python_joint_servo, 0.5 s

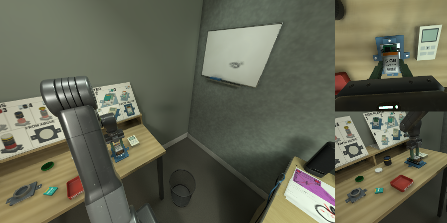R joints 5 39 88 0 53 -4, 543 -104 61, 0 0 -100, -2 -100 0, 45. Torso joints 373. Camera -96 -55 659, 69 -52 -51, -60 -80 0
arm.servo_j([0.079, 0.676, 1.536, 0.000, 0.930, -0.062])
arm.gripper.move(0.045)
torso.move(0.373)

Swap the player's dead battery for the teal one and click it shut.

arm.servo_j([-0.093, 0.616, 1.656, 0.000, 0.871, 0.111])
arm.gripper.move(0.034)
